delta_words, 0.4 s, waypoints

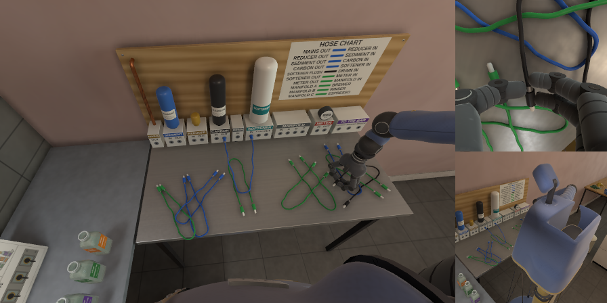R 517 850 499, -5 100 -2, 50 1 -86, 6, tips 0 -18 159, 15 6 160, -15 16 161. Base. Head -9 51. Camera 884, 0 78 63, 100 1 0

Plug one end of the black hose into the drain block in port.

R right 2 up 26 away 3 cw 1 close 6t500515491i500489493m500486493 B500500500 E500500
